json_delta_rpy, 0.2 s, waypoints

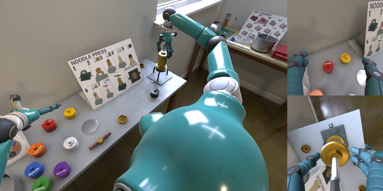R 487 -494 201, 0 -1 -100, -98 21 0, 72, tips 0 -45 146, 12 44 146, -12 44 147. L 552 246 198, 71 -38 -60, -47 -88 0, 126, tips 0 75 145, 12 -74 147, -12 -74 147. Base. Camera -2 208 691, 46 -51 -73, -71 -71 5

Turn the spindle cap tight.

{"right": {"position": {"x": 0.4, "y": 0.2, "z": 0.0}, "rotation": {"roll": 0.0, "pitch": -0.1, "yaw": 5.7}, "thumb": {"thumb_x": 0.0, "thumb_y": 0.0, "thumb_z": 0.1}, "index": {"index_x": 0.0, "index_y": 0.1, "index_z": 0.0}, "middle": {"middle_x": 0.0, "middle_y": -0.2, "middle_z": 0.0}}, "left": {"position": {"x": 0.1, "y": -0.1, "z": 0.0}}}
